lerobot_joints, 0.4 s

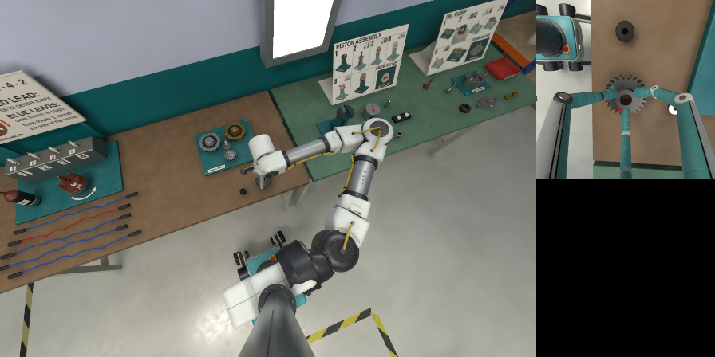R joints 102 55 -98 140 90 -85 115, 430 -156 56, 0 1 -100, 87 -50 0, 30, tips 0 -21 198, 19 11 199, -18 11 199. Torso joints 283. Base. Camera 109 -32 961, 33 -15 -93, -43 -90 0
{"j1.pos": 102.4, "j2.pos": 54.6, "j3.pos": -98.1, "j4.pos": 139.7, "j5.pos": 90.5, "j6.pos": -85.3, "j7.pos": 114.6, "grip.pos": 17, "thumb_x.pos": 0.0, "thumb_y.pos": -21.0, "thumb_z.pos": 198.4, "index_x.pos": 19.0, "index_y.pos": 10.6, "index_z.pos": 198.9, "middle_x.pos": -17.9, "middle_y.pos": 10.8, "middle_z.pos": 198.8, "t1.pos": 282.6, "forward.pos": 0.0, "left.pos": 0.0, "turn_left.pos": 0.0}

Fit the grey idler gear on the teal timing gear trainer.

{"j1.pos": 104.8, "j2.pos": 48.0, "j3.pos": -96.0, "j4.pos": 128.6, "j5.pos": 95.2, "j6.pos": -86.7, "j7.pos": 72.4, "grip.pos": 8, "thumb_x.pos": 0.0, "thumb_y.pos": 1.0, "thumb_z.pos": 190.4, "index_x.pos": -10.0, "index_y.pos": -6.4, "index_z.pos": 185.8, "middle_x.pos": 10.1, "middle_y.pos": -6.2, "middle_z.pos": 185.8, "t1.pos": 283.1, "forward.pos": 0.0, "left.pos": 0.0, "turn_left.pos": 0.0}
